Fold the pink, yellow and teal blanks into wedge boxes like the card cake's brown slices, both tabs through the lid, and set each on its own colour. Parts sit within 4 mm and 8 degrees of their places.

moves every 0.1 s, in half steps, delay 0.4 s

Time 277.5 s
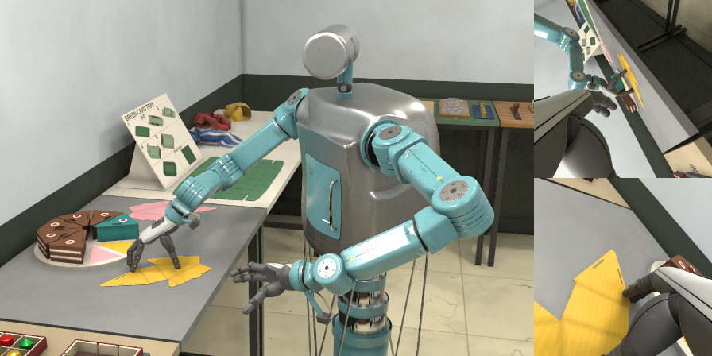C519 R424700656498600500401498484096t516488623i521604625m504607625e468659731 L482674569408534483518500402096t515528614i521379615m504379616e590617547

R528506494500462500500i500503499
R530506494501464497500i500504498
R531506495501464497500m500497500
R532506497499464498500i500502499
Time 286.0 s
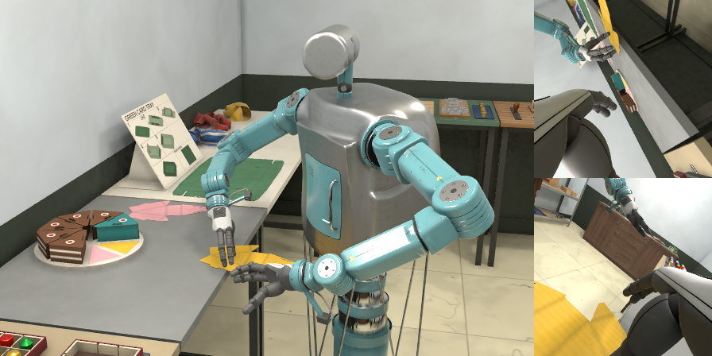C519 R473696663518595475493476403096t517492622i521606624m504606625e474650768 L483674569408534483518500402096t515528614i521379615m504379616e590617547

R499510503497504499500t497501500
R501510502t496501500
hold
Rt495501500
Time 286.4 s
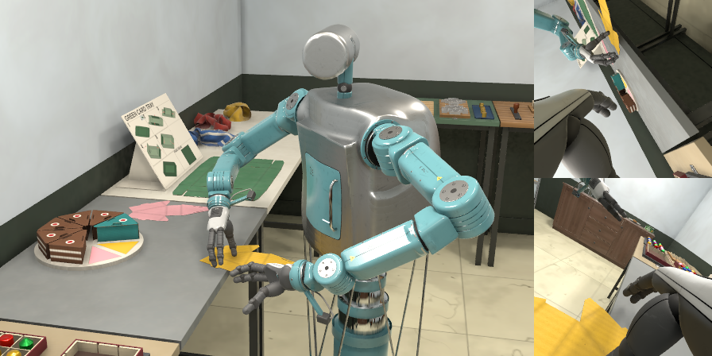C519 R470696663518594472471478407096t520492623i521606624m504606625e477653771 L483674569407534483518500402096t515528614i521379615m504379616e590617547

R500512500t495501500
Rt494501500
R501512502t494501500
Rt493501500
hold
Rt493501500
hold
Rt492501499
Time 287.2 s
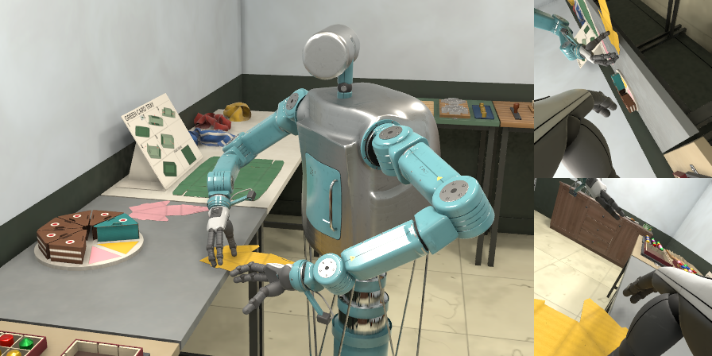C519 R470696663519594472470478407096t518492623i521606624m504606625e478653771 L483674569408534483518500402096t515528614i521379615m504379616e590617547

hold
hold
Rt492502500
hold
hold
Rt492502500
hold
Rt491502500
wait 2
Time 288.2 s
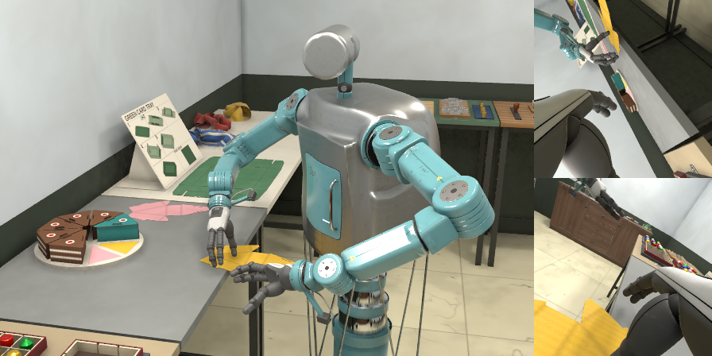C519 R471696663519594472469478407096t517492622i521606624m504606625e478653771 L483674569407534483518500402096t515528614i521379615m504379616e590617547

hold
hold
hold
Rt491502499
hold
Rt490502499
hold
hold
hold
hold
hold
hold
hold
Rt490502500
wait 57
R491512504
R487512506
R489510505
hold
hold
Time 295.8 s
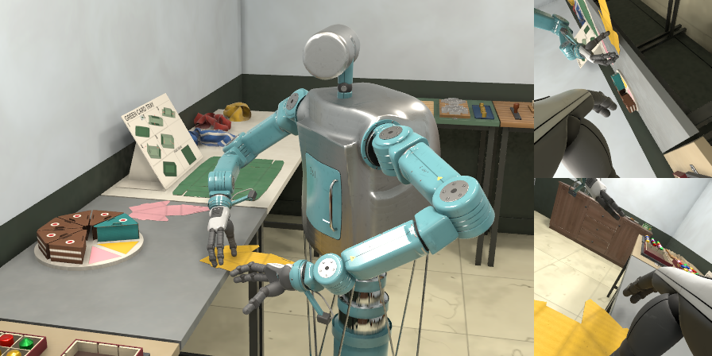C519 R471696663519594472469479407096t516492623i521606624m504606625e478653771 L483674569407534483518500402096t515528614i521379615m504379616e590617547

Rt493501500
Rt494501500
hold
Rt495501499
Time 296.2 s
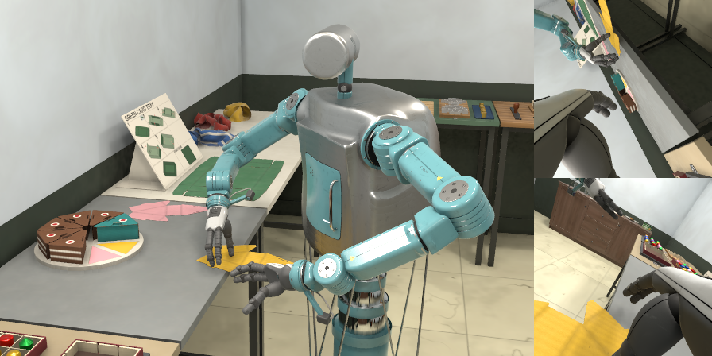C519 R469696664519594472469478407096t514493623i521606624m504606625e477653771 L483674569407534483518500402096t515528614i521379615m504379616e590617547

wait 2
Rt495501500 L509518525500506504500
Rt496501500 L519536553500512511500
L527550571500514515500
L529554577501516517500
Rt496501500 L529556581501518517500
Rt497500500 L529558581501518517500
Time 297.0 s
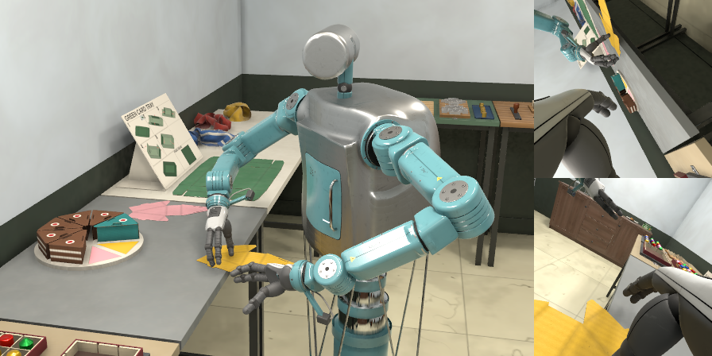C519 R469696664518594472470478407096t514493622i521606624m504606625e478653771 L483676571407533484517500401096t515528614i521379615m504379616e590618547

L530558583501518517500
L530558583501518517500
L530556583502518519500
Rt497501500 L529556581499518518500e465564524
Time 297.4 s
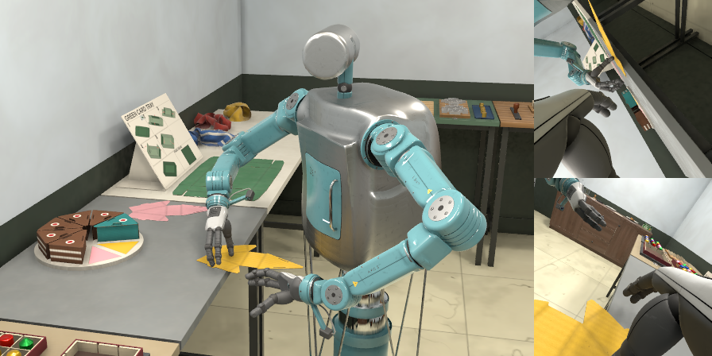C519 R469696664518594472470478407096t514493622i521606624m504606625e477653771 L488685585403523494507502400096t515528614i521379615m504379616e586625547

L529556581499518518500e464562529
Rt498500500 L528556584501516517500e467566534
L523552588501516517500
L511544591501514517500
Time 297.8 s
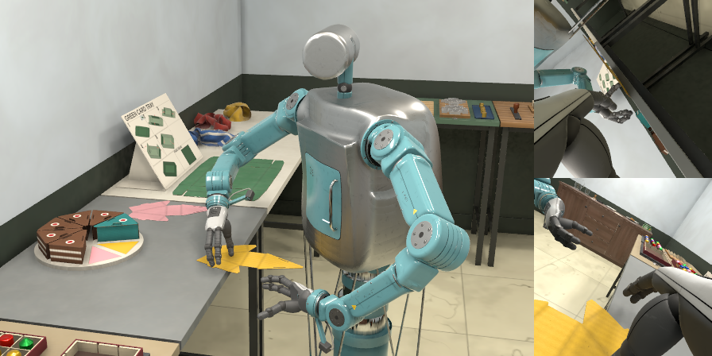C519 R469696664518594472470478407096t515492623i521606624m504606625e477653771 L495698606401508509492503400096t515528614i521379615m504379616e579639550

L496532596503508516500
L484520599505504515500
L476512600504502514500e465556561
Rt498500500 L470508598502502514500
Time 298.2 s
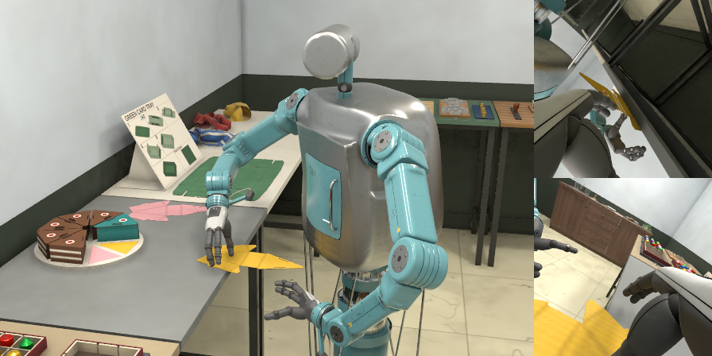C519 R469696664518594472470478407096t515492623i521606624m504606625e477653771 L501709624402494521479501402096t515528614i521379615m504379616e572653557

L467504595502500514500
L466498587501500513500
Rt499500500 L465490574501500513500
L466488563500498511500e471520548
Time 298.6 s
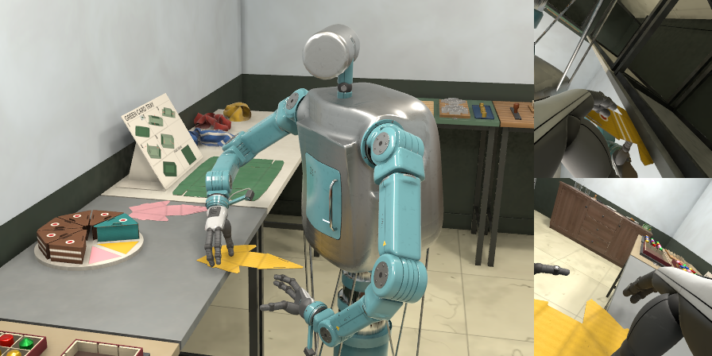C519 R469696664518594472470478407096t515492623i521606624m504606625e477652771 L498713645405482524475500403096t515528614i521379615m504379616e565667570

L468486553500498509500
L473486542500500509500
L483492525
L495498509498500501500
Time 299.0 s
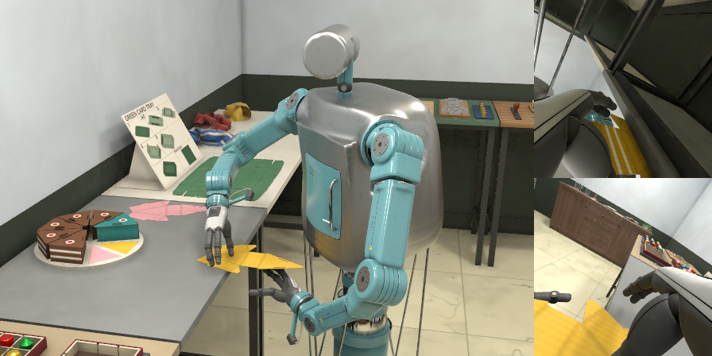C519 R469696664518594472470478407096t515493623i521606624m504606625e477652771 L491712664407471524475499403096t515528614i521379615m504379616e559675583

hold
hold
hold
hold
